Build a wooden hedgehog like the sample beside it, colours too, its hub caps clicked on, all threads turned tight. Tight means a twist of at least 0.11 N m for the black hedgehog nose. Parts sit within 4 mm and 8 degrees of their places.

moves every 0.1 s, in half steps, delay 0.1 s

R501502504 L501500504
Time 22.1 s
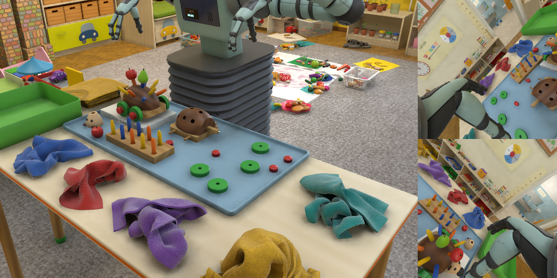C528 R439578571500600500434500425080t513490603i518589604m503590605e418501645 L524573523500600500566500575081t513510603i518411604m503410605e604560562

B500504500
B499516500
R502500499 L502502499 B499531500
B499543500
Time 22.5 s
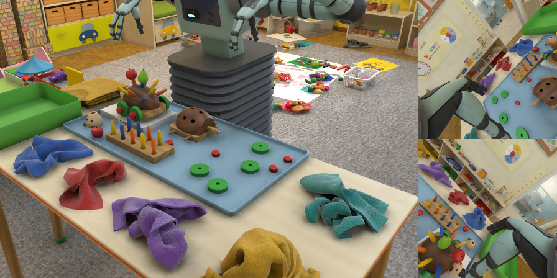C528 R441578570500600500434500425080t513490603i518589604m503590605e420501643 L526572521501600500566500575081t513510603i518411604m503410605e606560561

B498551500
B498555501
B498554501
B498547500
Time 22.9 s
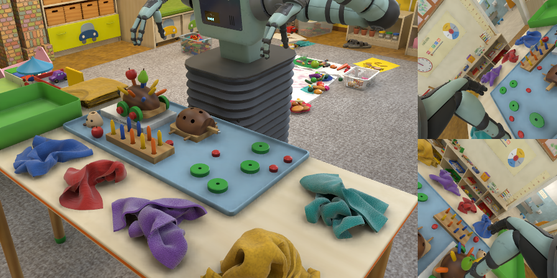C528 R460578553499600501434500425080t513490603i518589604m503590605e437501630 L546573505500600500566500575081t513510603i518411604m503410605e623560547

B499535500
B500520500
hold
hold
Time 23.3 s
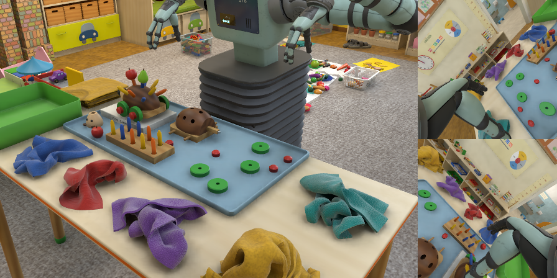C528 R471578545499600501434500425080t513490603i518589604m503590605e448501620 L556573497500600501566500575081t513510603i518411604m503410605e635559537

hold
hold
hold
hold
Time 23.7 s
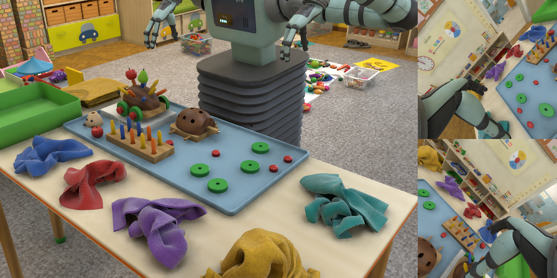C528 R469578546500600500434500425080t513490603i518589604m503590605e448501620 L555573498500600500566500575081t513510603i518411604m503410605e635560537

hold
hold
hold
Rm500497500
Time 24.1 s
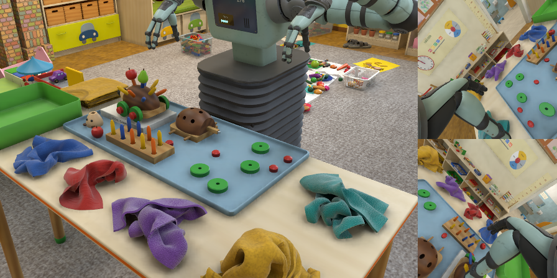C528 R470578546500600500434500425080t513490603i518589604m503590605e449501620 L555573497500600500566500575081t513510603i518411604m503410605e635560537

Ri498500500m500480498 L502502501
Ri496500500m501457483
Ri496500500m502453463
Ri497500500m501470463
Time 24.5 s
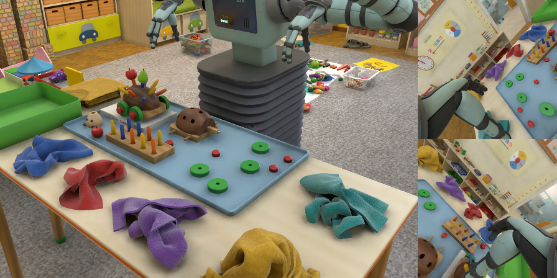C528 R470578546500600500434500425070t513490603i515589604m504557597e449501620 L556573497500600500566500575081t513510603i518411604m503410605e635560537

Rm501489477
hold
Rm500499495
hold
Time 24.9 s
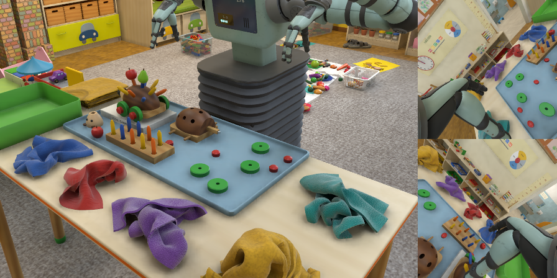C528 R470578546500600500434500425061t513490603i513589604m505537566e449501620 L555573497500600500566500575081t513510603i518411604m503410605e635560537

R505504503499500498500
R513510503499504490500
R526518504498508478500e498506494
R543528505499514465500e498508492
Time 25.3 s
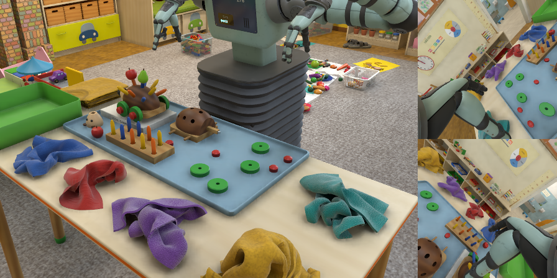C528 R472580546505600500433504426061t513489603i513589604m505537562e448502619 L555573497500600500566500575081t513510603i518411604m503410605e635560537

R560534507500520452500e493516487
R576536507503528439500e488522485
R591534509506536426500e487528481
R603526508511546415500e482532480
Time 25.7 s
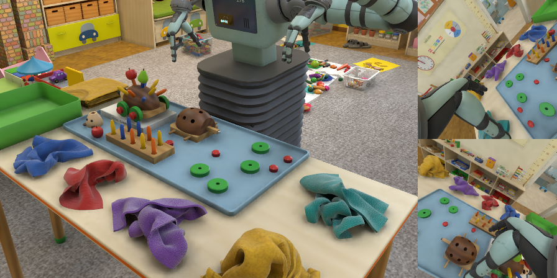C528 R488586546543590496427532439061t513489603i513589604m505537562e447505616 L555573497500600500566500575081t513510603i518411604m503410605e635560537

R609514505517556407500e481540476
R610500500525568398500e479544476
R603486492535578390500e477550477
R588472481546588383500e477554477
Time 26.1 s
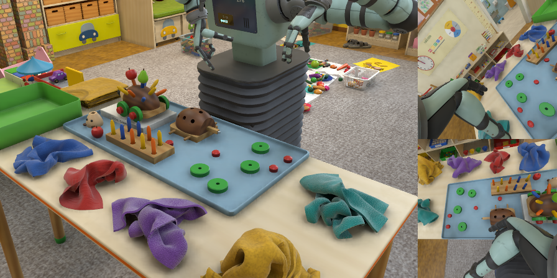C528 R513586545586543474451585478061t513489603i513589604m505537562e444512611 L555573497500600500566500575081t513510603i518411604m503410605e635560537

R569466470557594378500
R544466462567598375500
R516472452577600375500
R490480447582600371500e479568483
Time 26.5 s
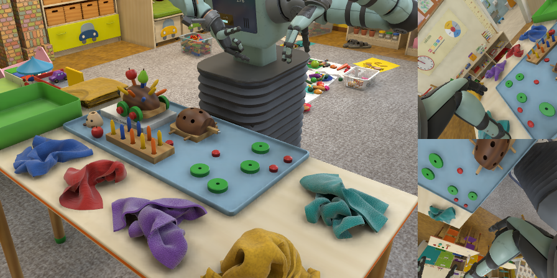C528 R525578535561493421542587525061t513489603i513589604m505537562e440524606 L555573497500600500566500575081t513510603i518411604m503410605e635560537

R467492447582600371500e480568487
R449506453580598372500e483566490
R437520463574596373500e486560493
R432536476570594378500e488558495
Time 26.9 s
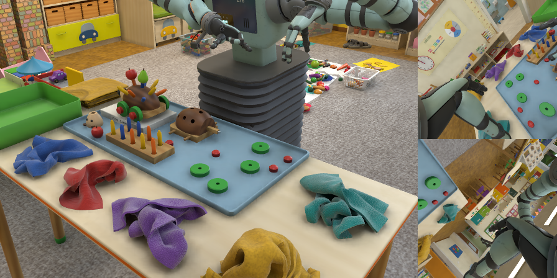C528 R515578523494525403600498494061t513489603i513589604m505537562e436538603 L555573497500600500566500575081t513510603i518411604m503410605e635560537

R433548491565592386500e491556496
R435558505559592394500e493554498
R441562518552590406500e494550500
R449562528547584418500e496548501
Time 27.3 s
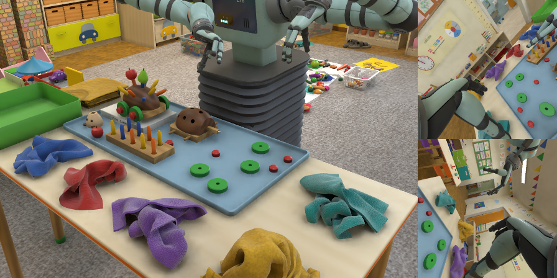C528 R500590522483578440543451424061t513489603i513589604m505537562e434550602 L555573497500600500566500575081t513510603i518411604m503410605e635560537

R458560536541580429500e500544500
R463554541536574441500
R469548541531566453500
R475540540528556464500
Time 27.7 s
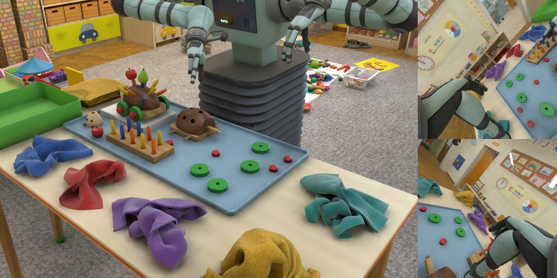C528 R492603531503596471472473408061t513489603i513589604m505537562e433561603 L555573497500600500566500575081t513510603i518411604m503410605e635560537

R480534536524548473500e501524502
R485526531518538481500e502524501
R490518525513528486500e501516502
R494514518508520490500e500508500
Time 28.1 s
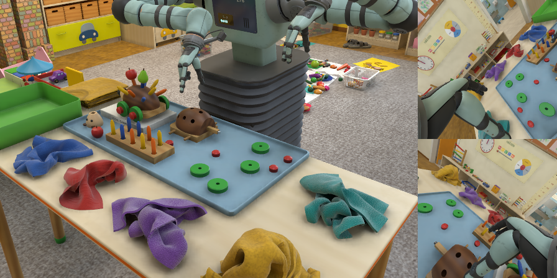C528 R488609538515598483439495421061t513489603i513589604m505537562e433567604 L555573497500600500566500575081t513510603i518411604m503410605e635560537

R497508511505510495500e502502499
Re502498499
hold
hold
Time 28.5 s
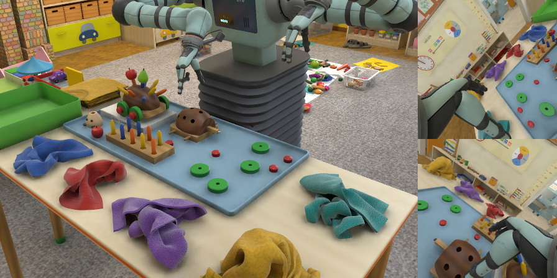C528 R488611540517597485434500425061t513489603i513589604m505537562e433568604 L555573497500600500566500575081t513510603i518411604m503410605e635560537

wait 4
R499502504
hold
hold
R501502504
R501506504t500503501i500497501
